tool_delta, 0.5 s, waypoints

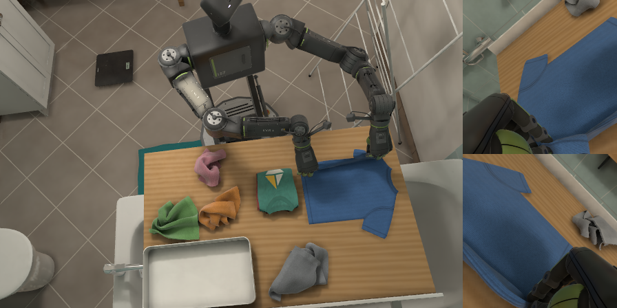R 154 1350 474, 0 100 2, 29 2 -96, 0, tips 15 39 125, 21 49 125, 5 50 125, -13 47 122, -27 49 109. L 379 1308 513, -1 100 5, -12 -5 99, 0, tips 15 -41 125, 22 -53 126, 2 -48 124, -12 -47 122, -28 -49 109. Base. Camera 2248, -10 92 38, 99 11 0

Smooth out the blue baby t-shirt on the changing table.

R497513503503499502500t505541477i497477488m500488494r500500500l500500500 L502461503491499506500t505461478i496525488m503508495r500500500l500499500
